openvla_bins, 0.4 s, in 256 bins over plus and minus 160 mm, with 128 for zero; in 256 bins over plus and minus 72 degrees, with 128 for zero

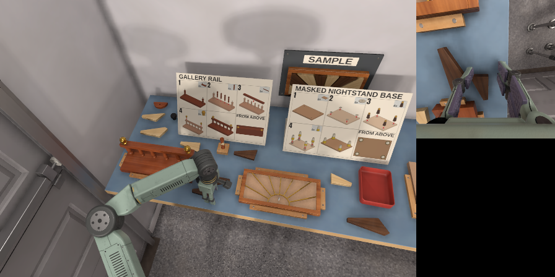R 17 222 1087, 11 58 81, -35 78 -52, 49. Base. Camera 1047, -12 -58 -81

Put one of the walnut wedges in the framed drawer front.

102 113 134 128 128 128 105 128 128 128
